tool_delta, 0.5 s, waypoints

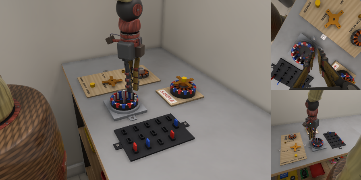R -20 411 718, 0 100 0, 45 0 89, 14. Camera 471, 0 51 86, 100 1 0

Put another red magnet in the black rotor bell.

R466440458500500520501
